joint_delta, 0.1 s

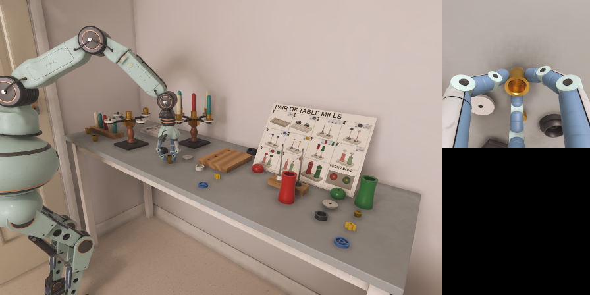R joints 46 48 83 9 44 -145, 380 -429 31, 0 0 -100, -5 100 0, 23, tips 0 -19 146, 18 10 145, -16 10 145. Torso joints 266. Base. Camera -345 -1303 475, 73 59 -33, 63 -77 3

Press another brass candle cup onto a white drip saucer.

R501483503498514502504t500534477i460477464m538477465 B500500500
